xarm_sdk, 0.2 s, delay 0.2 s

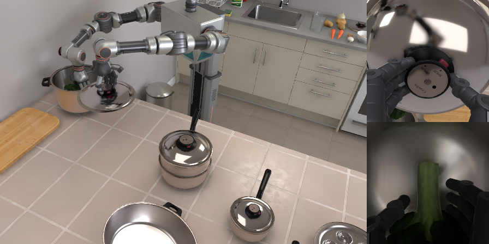R 712 -156 79, 4 0 -100, -12 99 0, 55, tips 0 -37 145, 23 36 146, 0 36 147, -23 36 146. L 724 179 293, 0 0 -100, 88 48 0, 56, tips 0 38 144, 23 -28 146, 0 -35 147, -23 -29 146. Base. Camera 1329 1410 1182, -52 -58 -63, -77 64 5
right.set_servo_cartesian([711.9, -156.1, 79.4, -179.9, 2.2, -173.0])
right.set_gripper_position(371)
right.move_thumb(0.0, -37.1, 144.8)
right.move_index(23.0, 35.6, 146.4)
right.move_middle(0.0, 35.6, 146.6)
right.move_ring(-23.0, 35.6, 146.4)
left.set_servo_cartesian([723.5, 179.2, 293.3, -180.0, 0.1, 118.7])
left.set_gripper_position(374)
left.move_thumb(0.0, 38.1, 144.5)
left.move_index(23.0, -28.0, 145.8)
left.move_middle(0.0, -35.1, 146.7)
left.move_ring(-23.0, -28.9, 146.0)
base.move(0.0, 0.0, 0.0)

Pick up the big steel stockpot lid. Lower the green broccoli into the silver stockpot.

right.set_servo_cartesian([711.5, -155.9, 167.0, -179.9, 2.2, -173.1])
right.set_gripper_position(376)
right.move_thumb(0.0, -38.2, 144.7)
right.move_index(23.0, 35.7, 146.2)
right.move_middle(0.0, 36.0, 146.7)
right.move_ring(-23.0, 36.0, 146.4)
left.set_servo_cartesian([718.6, 199.5, 295.3, -180.0, 0.0, 125.7])
left.set_gripper_position(276)
left.move_thumb(0.0, 12.5, 137.9)
left.move_index(23.0, -15.6, 142.9)
left.move_middle(0.0, -12.5, 141.7)
left.move_ring(-23.0, -16.2, 143.1)
